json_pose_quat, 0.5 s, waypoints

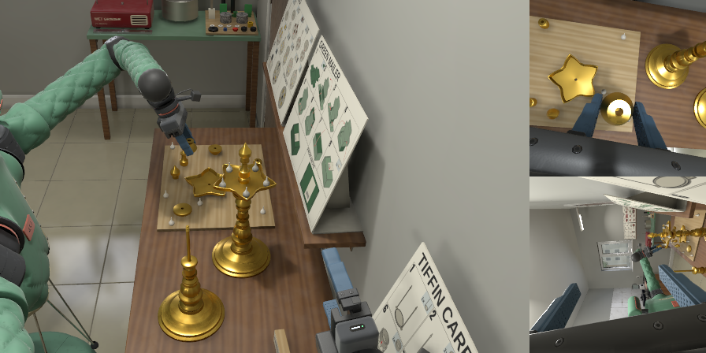R 625 -751 533, 15 99 7, 17 4 -99, 110. L 607 60 255, 39 -14 -91, -36 -93 -1, 43. Camera 337 -1176 1087, 31 74 -59, 94 -34 5
{"right": {"position": [0.625, -0.751, 0.533], "rotation": [0.721, -0.683, -0.003, -0.113], "gripper": 0.110}, "left": {"position": [0.607, 0.060, 0.255], "rotation": [0.036, 0.961, -0.177, 0.211], "gripper": 0.043}}

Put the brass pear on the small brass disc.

{"right": {"position": [0.625, -0.750, 0.533]}, "left": {"position": [0.565, -0.115, 0.325], "rotation": [0.037, 0.960, -0.178, 0.211], "gripper": 0.033}}
